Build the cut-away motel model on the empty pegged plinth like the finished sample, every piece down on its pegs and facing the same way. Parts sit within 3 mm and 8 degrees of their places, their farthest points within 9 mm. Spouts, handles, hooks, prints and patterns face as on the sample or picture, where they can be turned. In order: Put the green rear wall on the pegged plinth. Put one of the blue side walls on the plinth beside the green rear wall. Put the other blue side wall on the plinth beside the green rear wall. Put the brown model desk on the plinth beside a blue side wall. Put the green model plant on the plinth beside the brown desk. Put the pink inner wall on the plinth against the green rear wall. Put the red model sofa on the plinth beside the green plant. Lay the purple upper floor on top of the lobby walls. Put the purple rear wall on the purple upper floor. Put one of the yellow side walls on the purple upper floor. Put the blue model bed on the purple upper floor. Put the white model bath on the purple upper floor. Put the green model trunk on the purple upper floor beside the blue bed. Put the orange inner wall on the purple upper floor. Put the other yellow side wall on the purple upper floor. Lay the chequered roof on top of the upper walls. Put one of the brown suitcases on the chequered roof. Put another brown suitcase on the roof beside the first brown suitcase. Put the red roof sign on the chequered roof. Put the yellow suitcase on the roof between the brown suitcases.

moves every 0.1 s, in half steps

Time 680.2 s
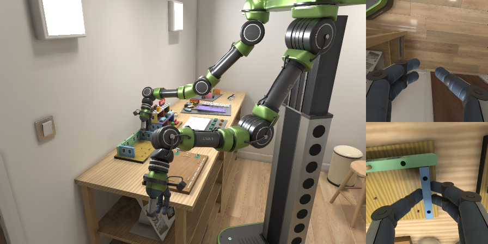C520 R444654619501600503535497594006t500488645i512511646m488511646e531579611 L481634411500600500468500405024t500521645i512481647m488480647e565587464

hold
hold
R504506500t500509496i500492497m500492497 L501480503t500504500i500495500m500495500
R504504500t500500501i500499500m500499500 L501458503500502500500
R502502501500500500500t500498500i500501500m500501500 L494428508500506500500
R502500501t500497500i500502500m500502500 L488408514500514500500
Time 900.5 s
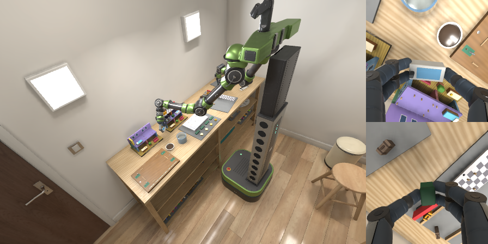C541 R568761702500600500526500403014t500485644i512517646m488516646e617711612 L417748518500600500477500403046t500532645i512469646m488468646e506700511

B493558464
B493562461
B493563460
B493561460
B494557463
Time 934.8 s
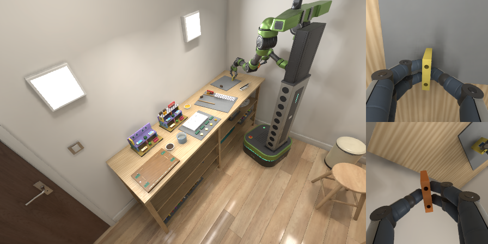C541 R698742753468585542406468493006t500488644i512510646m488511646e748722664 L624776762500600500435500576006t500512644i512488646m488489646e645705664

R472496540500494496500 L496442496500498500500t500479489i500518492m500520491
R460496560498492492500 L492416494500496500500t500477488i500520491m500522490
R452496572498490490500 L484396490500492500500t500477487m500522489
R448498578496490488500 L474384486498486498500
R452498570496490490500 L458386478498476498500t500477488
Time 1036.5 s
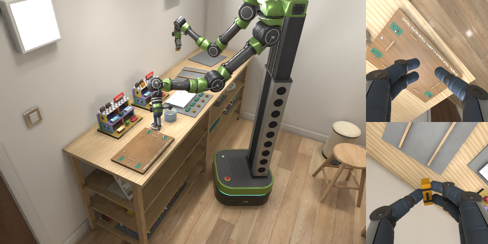C537 R492723808500600501530500405008t500487644i512512646m488513646e566705755 L469742561500600500521500402023t500521646i512480647m488480646e549691601

hold
hold
hold
hold
R502500500
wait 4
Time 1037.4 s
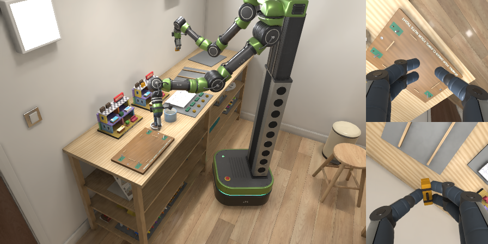C537 R491724808500600500530500405008t500487644i512512646m488513646e566705755 L469742561500600500521500402023t500521646i512480647m488480646e549691601

Rt500516493i500483492 B502503501
B507509504
B513517506
B518525509
B523532511
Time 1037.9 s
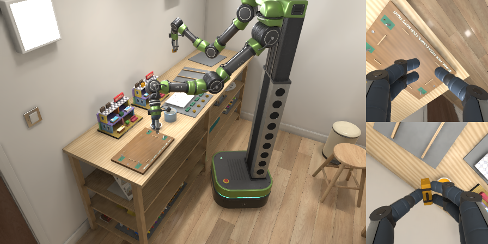C537 R484724798500600500532500405008t500487644i512512646m488513646e561705747 L466742551500600499523499403023t500521646i512480647m488480646e545691593

B527538514
R503496495 B531543516
B534548518
B537552519
B539555520
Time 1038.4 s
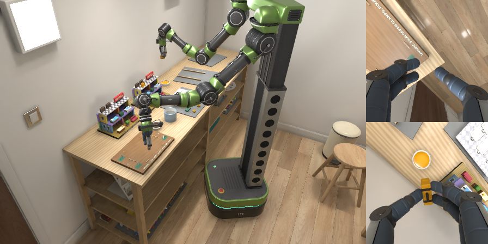C537 R460724764500600500538500407008t500487644i512512646m488513646e541705720 L457742516500600500529500404023t500521646i512480647m488480646e535691565

B541558521
B543560522
B543561523
B543561523
B542560522
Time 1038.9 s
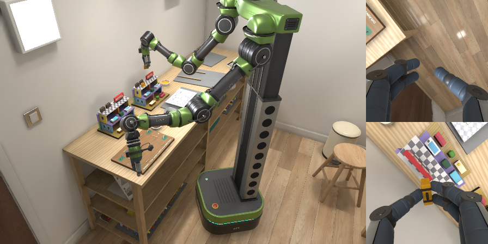C537 R433724717500600500545500411008t500487644i512512646m488513646e518705681 L449743470500600500537500407023t500521646i512480647m488480646e524691526

B541558521
B539555521
B537551519
B534546517
B530541515
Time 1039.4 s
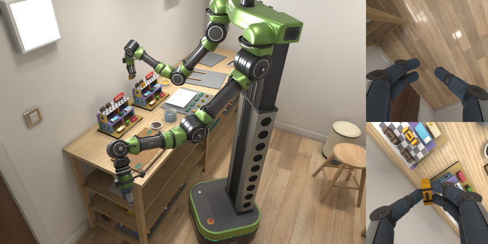C537 R412724676500600501551500414008t500487644i512512646m488513646e499705644 L446743431500600500543500410023t500521646i512480647m488480646e516691491

B526536514
B521530511
B517523509
B512516506
B506509504
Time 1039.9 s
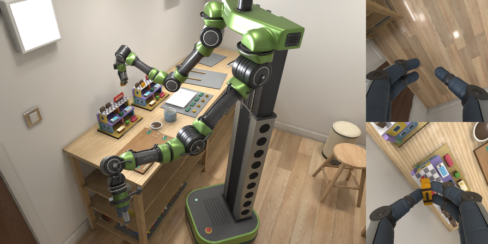C537 R404724655500600501554500416008t500487644i512512646m488513646e490705625 L445743411500600500546500411023t500521646i512480647m488480646e513692472

hold
hold
hold
hold
R499498498500498500500
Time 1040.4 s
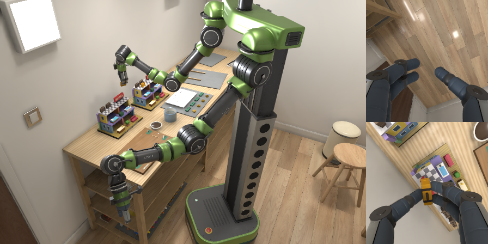C537 R404724656500600500554500416008t500487644i512512646m488513646e490705624 L446742412500600500546500411023t500521646i512480647m488480646e513691471

R499498496
hold
hold
Ri500482492m500483493
hold
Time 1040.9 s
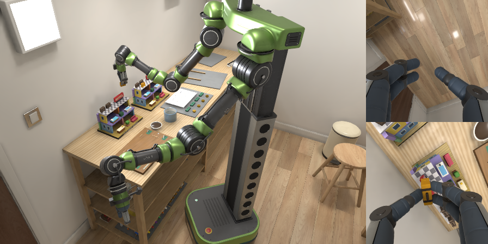C537 R404724655500600500555500416008t500487644i512512646m488513646e490705624 L446742412500600500546500411023t500521646i512480647m488480646e513691471

hold
hold
R492498482500492500500
R482498461499484498500t500515494i500483492m500484493
R469500431499474498500
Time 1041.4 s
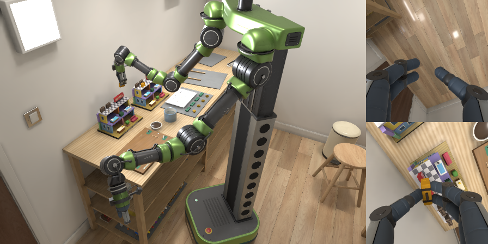C537 R402724652501600500559499419009t500487645i512512646m488513646e489705623 L446742412500600500546500411023t500521646i512480647m488480646e513691471

R459502410497468495500
R450508390497462495500
R448516381497460495500i500484493m500486494
R448532379497460495500t500515494
R452548386495462497500
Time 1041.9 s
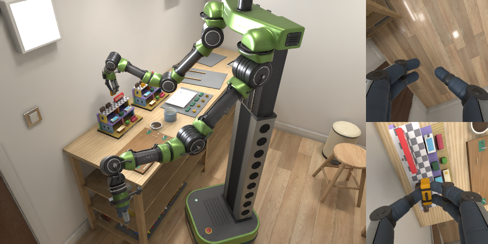C537 R391728629505600499579495438009t500486645i512512646m488512646e484702616 L446742411500600500546500411023t500521646i512480647m488480646e513691471

R464568407495468497500i500485493
R475580433496476499500
R486578462
R496566483
R501540496
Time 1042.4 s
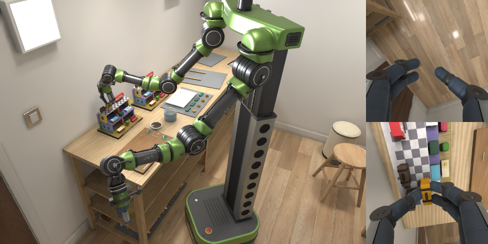C537 R386743617507600498586493450009t500486645i512512646m488512646e483701611 L446742411500600500546500411023t500521646i512480647m488480646e513691471

hold
R502504500
hold
hold
R504502501501500504500
R506504501502500509500
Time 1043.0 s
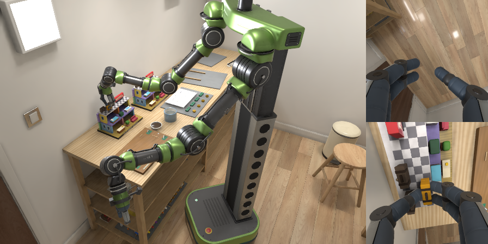C537 R386745617506600498586494450009t500486645i512512646m488512646e484702611 L446742411500600500546500411023t500521646i512480647m488480646e513691471

hold
R504502501
hold
R502502500
R502504500
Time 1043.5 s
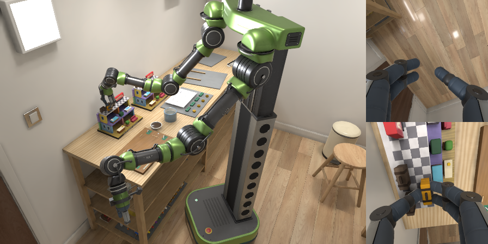C537 R386746617503600499586497450009t500486645i512512646m488512646e486703611 L446742411500600500546500411023t500521646i512480647m488480646e513691471

R502508500
R504512501
R504516501
R506516501
R506514501
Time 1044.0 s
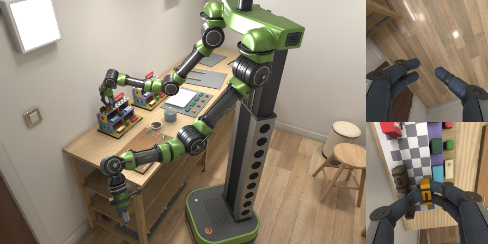C537 R386748617503600499586497450009t500486645i512511646m488512646e486704611 L446742411500600500546500411023t500521646i512480647m488480646e513691471

hold
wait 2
R504506501t500507497i500493497m500493497
R504504501t500499500i500500501m500499500
R503502503t500499500i500501500m500502500
R501500502t500498500i500503500m500503500
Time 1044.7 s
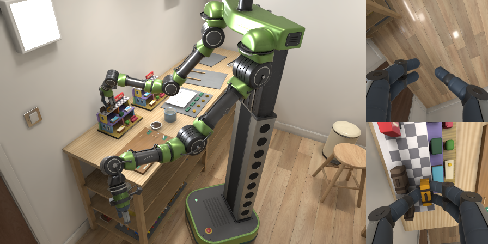C537 R386749617503600499586497450012t500484645i512512646m488513646e486704611 L446743411500600500546500411023t500521646i512480647m488480646e513691471

Rt500497500i500504500m500504500
R502494500
R502480500t500497500i500502500
R504460501
R504436501i500501500m500501500
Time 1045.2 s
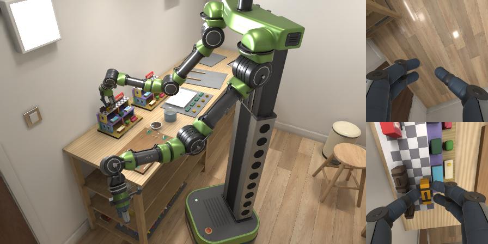C537 R386746617503600499586497450019t500481645i512516646m488517646e486703611 L446742411500600500546500411023t500521646i512480647m488480646e513691471

R510416500i500502500m500502500
R527406500i500502500
R547408501i500502500
R568428499500498500500
R581452498
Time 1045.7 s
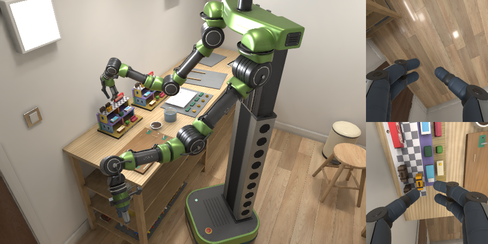C537 R392729617502600499586498450021t500480645i512518646m488519646e487704611 L446742411500600500546500411023t500521646i512480647m488480646e513691471

R577476497
R562490498
R537498500
hold
hold
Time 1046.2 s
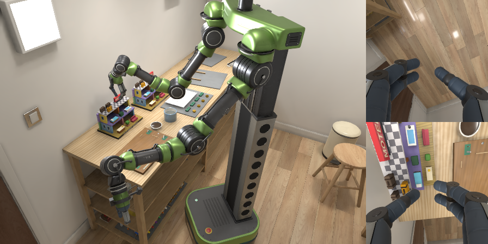C537 R404726617502600499587498450021t500480645i512519646m488519646e495709611 L446742411500600500546500411023t500521646i512480647m488480646e513691471

hold
R502498500
hold
hold
hold
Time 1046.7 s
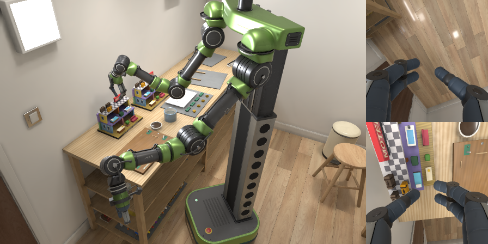C537 R404726617503600499587497450021t500480645i512519646m488519646e495709611 L446742411500600500546500411023t500521646i512480647m488480646e513691471

hold
hold
hold
hold
hold
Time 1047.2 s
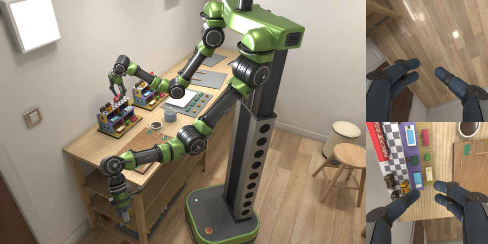C537 R404726617503600499587497450021t500480645i512519646m488519646e495709611 L446742411500600500546500411023t500521646i512480647m488480646e513691471

done
